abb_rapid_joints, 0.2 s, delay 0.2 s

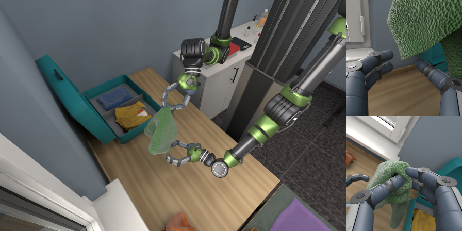R joints -19 -8 132 22 -85 58, 525 -59 442, 86 6 -50, 35 -79 51, 2, tips 0 -8 140, 12 10 144, -12 12 145. L joints -5 9 42 107 -77 -46, 563 8 220, 83 -55 11, -56 -83 0, 35, tips 0 26 145, 12 -25 146, -12 -26 147. Torso joints 844. Base. Camera 802 310 942, -41 -49 -77, -79 61 3
T_ROB_R: MoveAbsJ [-18.9,-7.9,132.1,22.2,-84.8,57.7], vmax, fine, tool0;
T_ROB_R: g_MoveTo 2.0;
T_ROB_R: Set_thumb [0.0,-8.0,140.5];
T_ROB_R: Set_index [11.5,9.7,144.2];
T_ROB_R: Set_middle [-11.5,12.4,145.5];
T_ROB_L: MoveAbsJ [-5.2,8.9,42.1,107.4,-76.9,-45.8], vmax, fine, tool0;
T_ROB_L: g_MoveTo 34.7;
T_ROB_L: Set_thumb [0.0,26.4,145.1];
T_ROB_L: Set_index [11.5,-25.3,146.4];
T_ROB_L: Set_middle [-11.5,-25.5,146.7];
Set_torso [843.6];
Set_base [0.0,0.0,0.0];

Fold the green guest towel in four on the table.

T_ROB_R: MoveAbsJ [-18.9,-7.9,132.1,22.2,-84.8,57.6], vmax, fine, tool0;
T_ROB_R: g_MoveTo 0.0;
T_ROB_R: Set_thumb [0.0,13.4,127.7];
T_ROB_R: Set_index [11.5,-9.1,134.6];
T_ROB_R: Set_middle [-11.5,-10.2,134.3];
T_ROB_L: MoveAbsJ [-5.2,8.9,42.2,107.4,-76.8,-45.8], vmax, fine, tool0;
T_ROB_L: g_MoveTo 34.6;
T_ROB_L: Set_thumb [0.0,26.5,145.0];
T_ROB_L: Set_index [11.5,-24.8,146.3];
T_ROB_L: Set_middle [-11.5,-25.4,145.9];
Set_base [0.0,0.1,0.0];
